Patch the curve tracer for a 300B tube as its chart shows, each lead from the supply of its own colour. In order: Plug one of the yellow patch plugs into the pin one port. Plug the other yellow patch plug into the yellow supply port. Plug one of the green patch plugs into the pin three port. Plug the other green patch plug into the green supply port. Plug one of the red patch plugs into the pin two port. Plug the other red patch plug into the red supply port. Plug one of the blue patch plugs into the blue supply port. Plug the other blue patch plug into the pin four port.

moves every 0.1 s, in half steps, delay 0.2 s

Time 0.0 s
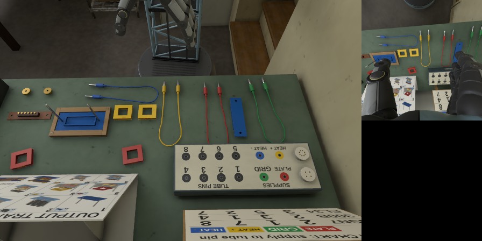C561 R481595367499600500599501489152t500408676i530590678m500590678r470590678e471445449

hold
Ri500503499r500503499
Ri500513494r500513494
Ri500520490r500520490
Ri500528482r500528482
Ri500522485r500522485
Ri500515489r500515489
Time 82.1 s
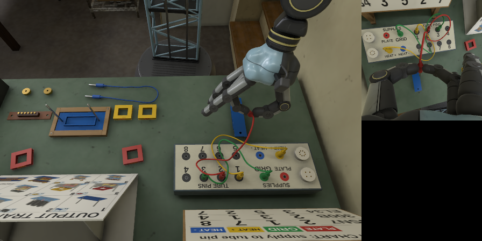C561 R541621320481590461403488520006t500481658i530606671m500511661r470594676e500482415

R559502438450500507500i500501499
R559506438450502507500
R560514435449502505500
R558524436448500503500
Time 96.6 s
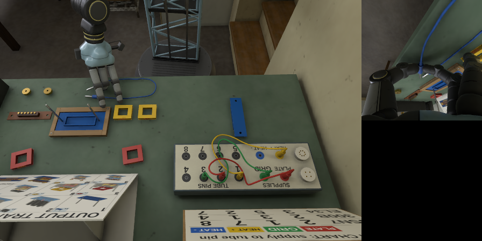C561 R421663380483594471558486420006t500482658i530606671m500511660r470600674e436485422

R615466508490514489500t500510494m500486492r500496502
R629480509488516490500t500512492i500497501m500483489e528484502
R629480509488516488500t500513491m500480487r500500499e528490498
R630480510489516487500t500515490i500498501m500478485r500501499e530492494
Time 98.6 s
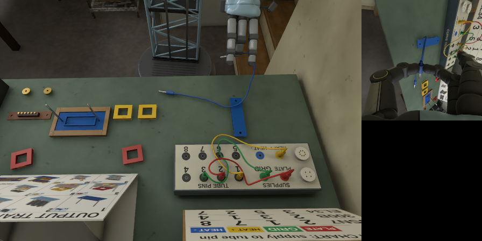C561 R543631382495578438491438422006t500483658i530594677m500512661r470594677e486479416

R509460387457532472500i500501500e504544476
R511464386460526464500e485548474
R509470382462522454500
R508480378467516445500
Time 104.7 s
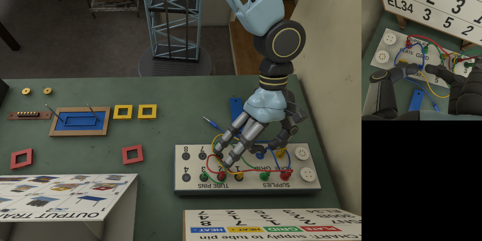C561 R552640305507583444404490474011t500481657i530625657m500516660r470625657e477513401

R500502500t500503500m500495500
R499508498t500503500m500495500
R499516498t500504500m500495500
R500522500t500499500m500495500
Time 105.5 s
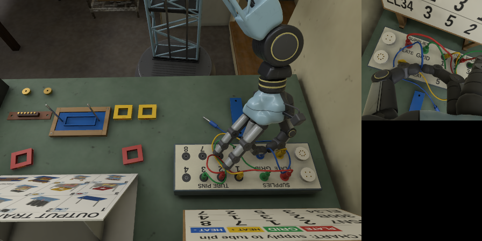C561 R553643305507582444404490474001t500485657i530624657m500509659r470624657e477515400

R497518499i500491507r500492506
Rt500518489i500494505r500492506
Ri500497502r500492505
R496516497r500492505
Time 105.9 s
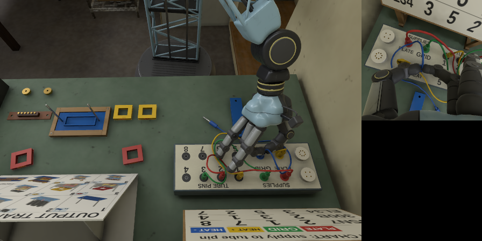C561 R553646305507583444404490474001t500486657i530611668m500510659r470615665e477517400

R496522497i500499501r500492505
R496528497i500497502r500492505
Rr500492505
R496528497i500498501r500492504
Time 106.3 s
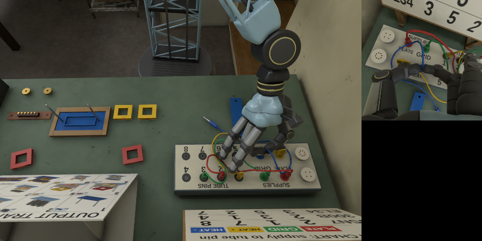C561 R553646305507582444404490474001t500486657i530609670m500510659r470605671e478517400

hold
Ri500499500
Ri500498501r500498501
R499522498t500511493i500504498m500480487r500506497
R499514498t500498499i500513491m500499497r500517490
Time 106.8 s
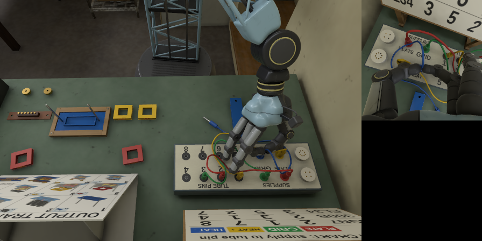C561 R553646305507582444404490474001t500486656i530605672m500510659r470596676e478517400

R500506500t500489502i500517487m500512501
R501500502t500487503m500515502r500519487
R503496501498500501500t500486504i500511491m500516503r500516488
R502494504t500489502i500509492m500507501r500511492
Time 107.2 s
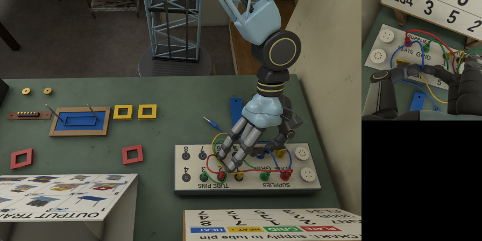C561 R553646305507583444404490474009t500482656i530615665m500514658r470611667e478517400

R499476516t500492501i500505496m500502500r500506495e489480505
R495456531t500495500i500503497m500499500
R484438545507502501500t500499500
R474440557514502502500t500504500e462438523
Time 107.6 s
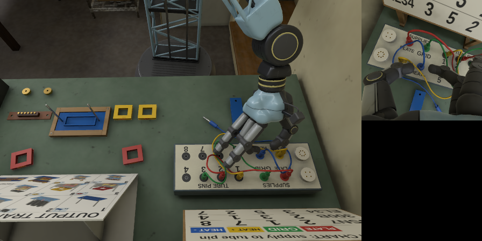C561 R553643307506582444404490474032t500470658i530623659m500525660r470624657e477515400

R456460557529504504500t500505500e431480514
R438486555542504504500e402530503
R425504552551504504500e396564497
R418520560556506506500e419568497
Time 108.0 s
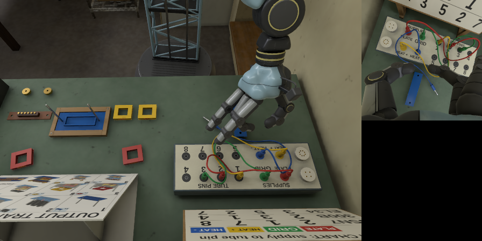C561 R548633317504587452404491475029t500471658i530624657m500524660r470625657e468504404

R417534567561508506500e445566496
R423550562556506506500
R437562548546504507500
R467562527527502505500
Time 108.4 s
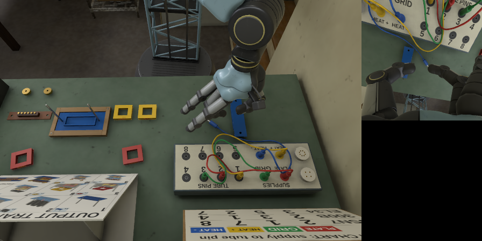C561 R529637332499600492403497478027t500473658i530625657m500524660r470625657e451516404

R489550510
R499528503503500501500
hold
hold
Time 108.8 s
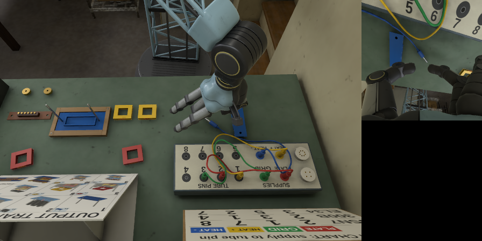C561 R523648337496600508402498479027t500474658i530625657m500524660r470625657e449527402

R499524498510500506500
R499550498519502511500
R502574499519502511500
R500580500512500510500
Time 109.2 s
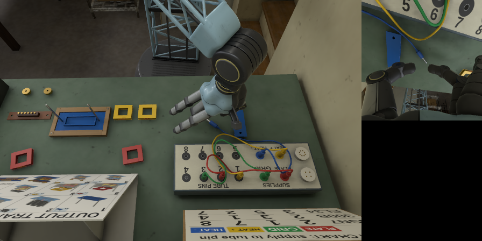C561 R522652338494599513402496479027t500474658i530625657m500524660r470625657e451530401

R496566502
R500546500501500502500
R500522500
hold
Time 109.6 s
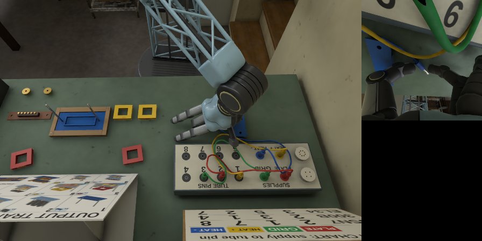C561 R522667337488597521403493479027t500474658i530625657m500524660r470625657e461543398

hold
hold
R498504501t500501501m500496500
Rt500502501m500495500
Rt500502501m500495500
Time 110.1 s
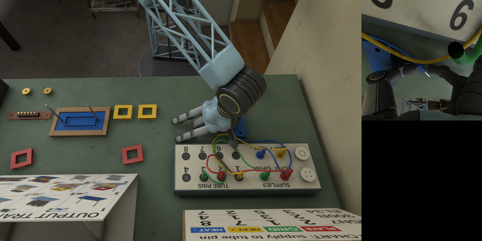C561 R522668338489597521403493479026t500474657i530625657m500524660r470625657e462545398

Rt500503501m500495500
Rt500503500m500495500
Rt500504500m500495500
Rt500504500m500495500
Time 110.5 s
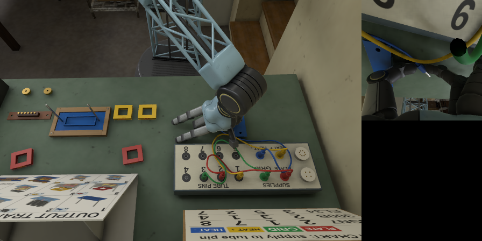C561 R523668338489597521403493479018t500476658i530625657m500518660r470625657e462545398

Rt500499500m500499499
Rt500505497i500496503m500489493r500496503
Rt500512494i500493506m500479486r500493506
Rt500517491i500493506m500474482r500493506
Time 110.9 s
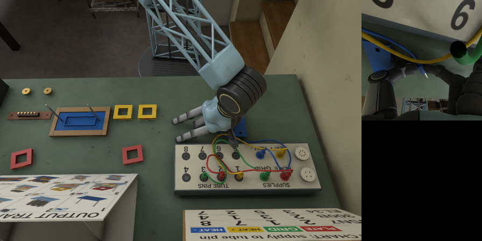C561 R523668338489597521403493479013t500478657i530625657m500515660r470625657e462545398

Ri500492506m500478485r500492506
Rt500517491i500492506m500475484r500492506
Ri500492506r500492506
Rt500517491i500492506m500474483r500492505
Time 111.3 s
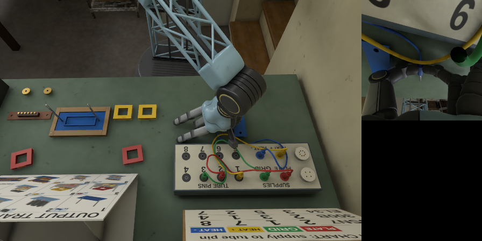C561 R522668338488597520403493479006t500481656i530618662m500511658r470617663e462545398

Ri500492505r500492505
Ri500492505r500492505
R500494500i500492505m500473481r500492505
R500474500i500492505r500492504
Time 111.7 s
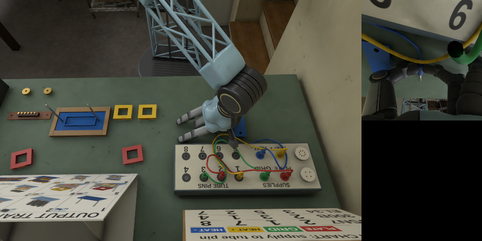C561 R522668337488597520403492479005t500482656i530614665m500511659r470606670e462545398

R498444501499498494500i500492505
R496414502496496491500t500514492i500492505m500477485r500496502
R492402502487492482500t500511494i500492505m500482489r500494503
R488406503477488471500i500491504m500481488r500495502
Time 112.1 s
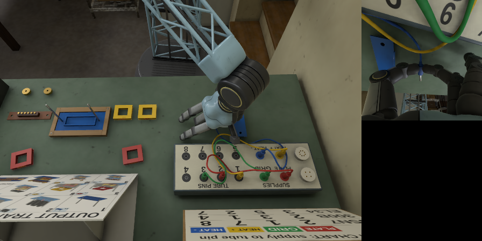C561 R522660338490598519403494478005t500482657i530606670m500511660r470597675e460541398

R482412504470484466500t500513492i500492504m500478485r500497501e378420550
R479410502466482463500t500515491m500476483e377422562
R479410493464480462500t500517490m500473481r500502499e377446567
R470422461472484469500
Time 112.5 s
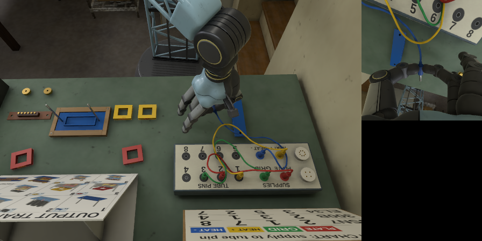C561 R520641338508600501406508468005t500482657i530596676m500511660r470593677e440524405

R459440424482492482500t500519490m500471480
R456458397493498490500t500518489
R458468387
R454472387486498498500
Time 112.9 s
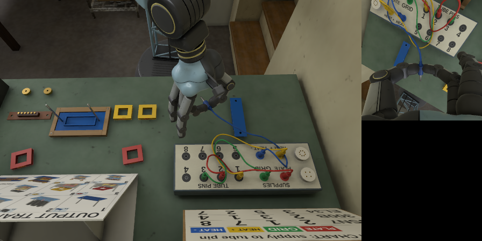C561 R514626327526596485411517457005t500483657i530595677m500511660r470594677e422518415

R456478390469496500500
R459482407451494499500
R464488422439492498500
R474492442437490495500
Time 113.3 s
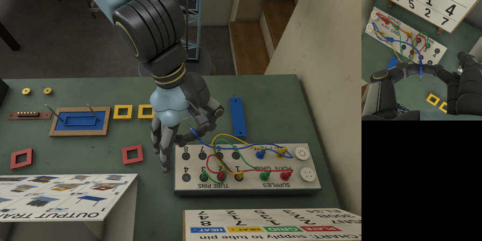C561 R504620303528592473413513453005t500483657i530594677m500511661r470594676e423525413

R484496468450490489500
R494500487461490488500
R495502494464490486500
R497502495466488485500e465528519
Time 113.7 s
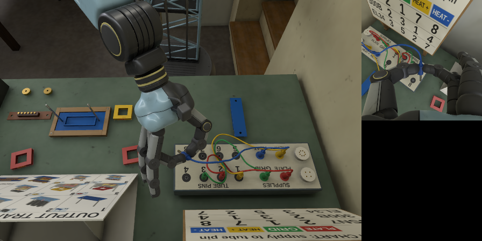C561 R500618292535575444417497445005t500483657i530594677m500511661r470594676e414525418

R498504496470486479500e465538519
R497504499472482474500
R497502499473478471500
R496510500474478468500e490540503
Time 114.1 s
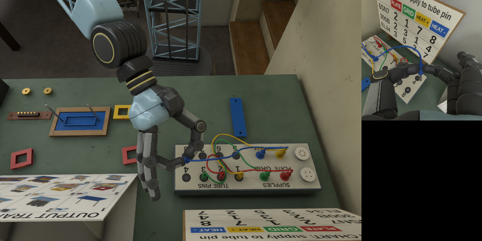C561 R499618290546558433421493439005t500483657i530594677m500511661r470594676e407529422

R499524498475476463500e487588502
R496548502480476463500e496612495
R496562502488484475500
R504568503494494487500
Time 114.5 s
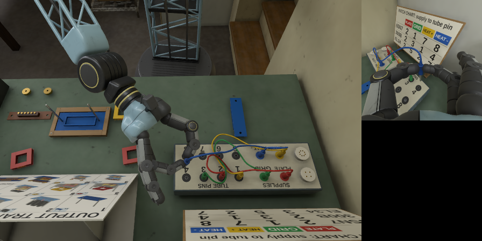C561 R500620290567533434430497428005t500483657i530594677m500511661r470594676e405538423

R504562503t500517490i500499500m500473480
R498548501499500498500t500515491m500475482r500499500
R499524498t500513492i500499500m500478485
Rt500510495i500497501m500483489r500497501
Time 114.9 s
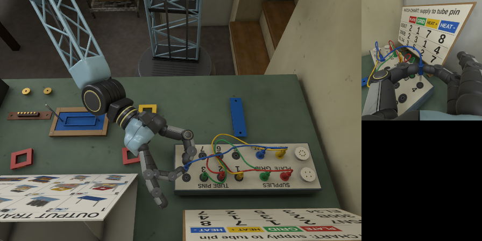C561 R499634290575521437436500423005t500483657i530594677m500511661r470594676e407555421

R500500500t500508496i500499501m500485491r500499501
hold
Ri500502499r500501500
hold
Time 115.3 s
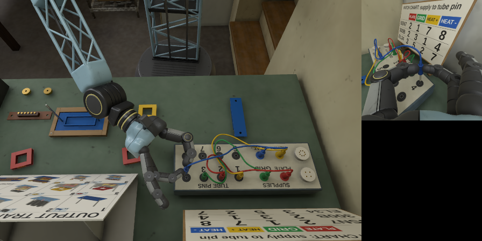C561 R500636290575521437436500423005t500482658i530592677m500511661r470592677e408558421

R504506498
R509518496502500499500
R511526495t500509495i500501500r500502499
R505522497
R500518500
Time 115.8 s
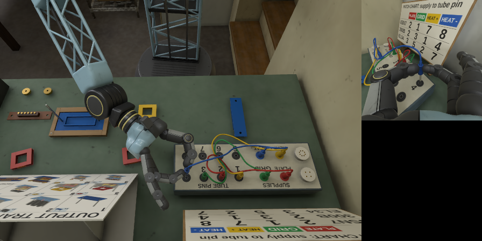C561 R500638290575521438436501423005t500482658i530594676m500511661r470593677e409559420

R498516501
R497514504503500507500
R490510507510500520500
R488506508510500522500t500510495m500484490
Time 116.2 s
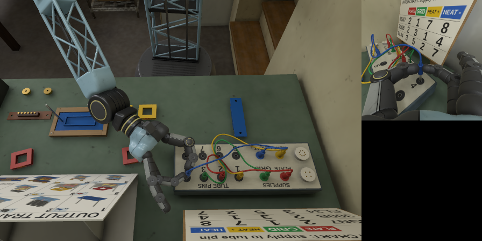C561 R501642289575521438436501423005t500482658i530595676m500511661r470594676e411562420

R491508504m500483489
R496512502t500512493m500481487
R497512499t500509494i500499500m500485490r500499500
R498508501t500510494m500484490
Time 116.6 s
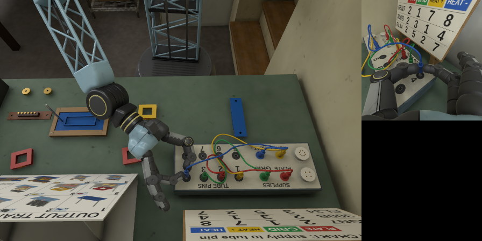C561 R499644290572532439436498423006t500482658i530595676m500511661r470594676e412554418

Rt500512492m500481487
Rt500514491i500501500m500478485r500501500
R500502500t500516490m500476483
Rt500517489m500474481
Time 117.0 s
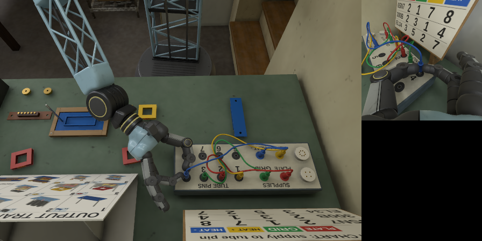C561 R499646290572532439436498423005t500482658i530593677m500511661r470593677e412555418

R502502499506500508500t500508495m500487492
R502498499512502521500t500499500i500499500m500499500r500499500
R504492500516502528500m500501500
R506488499519502531500t500499500
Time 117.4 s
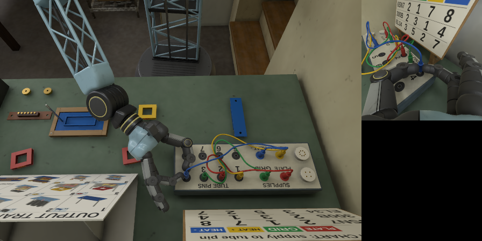C561 R499646290572535440436499423005t500482659i530595677m500511661r470595676e413553417

R507486497519502531500t500498500m500502500
R509486496520502532500m500502500
R508488498520502532500t500494500i500504498m500507500r500504498
R507484497519502531500t500496500i500516492m500509499r500515492e637398471
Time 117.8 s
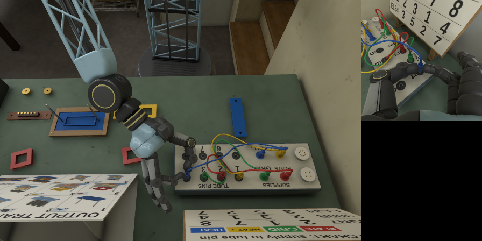C561 R499645290562556444435495424007t500481658i530594677m500512661r470594676e425532411

R507486497519502531500t500498500i500517491m500506499r500517491e638418477
R506486495519502531500t500501499i500516490m500502499r500521488e642436482
R505490497517502525500t500502500i500516489r500517488e622456490
R504492498510500515500t500502500i500513490m500499500r500512490e572476496
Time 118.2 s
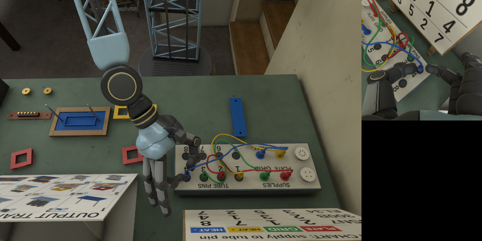C561 R500643290547574452436492424019t500477658i530606671m500519660r470605671e450512405

Ri500510492r500505495
R498500501r500506495
Ri500503497
Rr500503497
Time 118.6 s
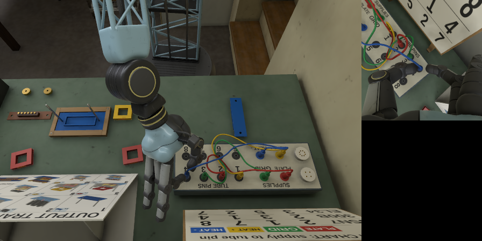C561 R500641289538582458436490424017t500479658i530620661m500519660r470618663e466506404

Rt500501500i500504496m500498500r500503497
R499498498t500505500i500505495m500495500
R499494498m500495500
R500494500t500505500m500495500
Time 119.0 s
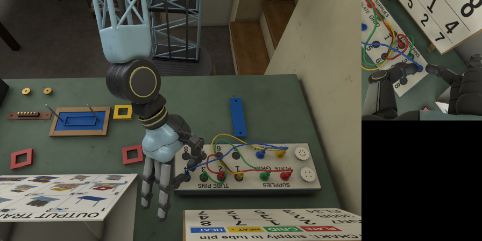C561 R500641289538583458436490424016t500479658i530619662m500519660r470622659e466506404

Rt500504500m500495500
Rt500504500m500495500
Rt500504500m500495500
R502508499t500504500m500495500
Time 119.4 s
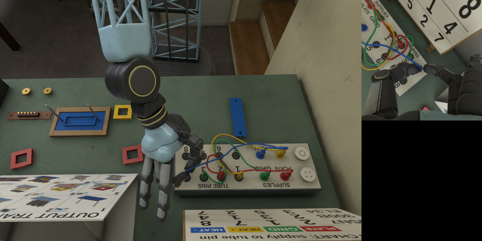C561 R500640289538583458436490424005t500484658i530619662m500513660r470624657e466506404

R502516499t500505499m500494499
R502524499t500502498m500495498
R500528500t500510493i500502498m500484490r500495504
R500534500t500516489i500499501m500475482r500493506
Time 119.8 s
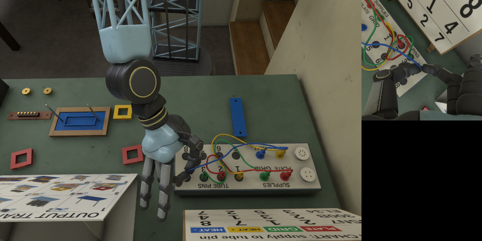C561 R500641289538582458436490424000t500486659i530619662m500510661r470624657e466507403

R501534497t500519487i500495504m500471478r500492506
R499524498i500494504r500492506
Ri500493505m500471479r500492506
Ri500493504r500492505
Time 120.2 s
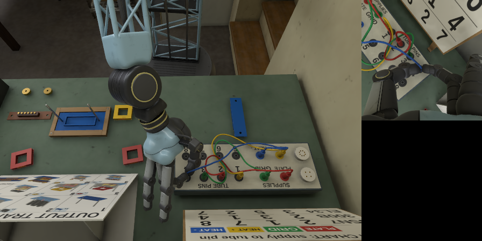C561 R500645289538582458436490423000t500486658i530617664m500510660r470618662e466509403

Ri500492505r500492505
R499522498i500493504r500492505
R499524498i500492504r500492505
R501528497i500494503r500492505
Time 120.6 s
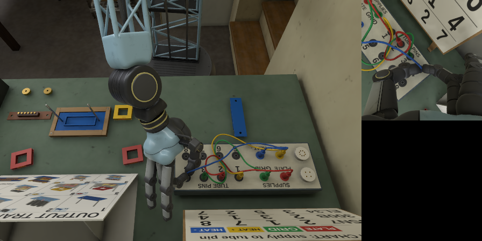C561 R500645289538582458436490423000t500486658i530607670m500510660r470608669e466510403

Ri500494503r500492504
R499528498i500494503r500494503
hold
hold
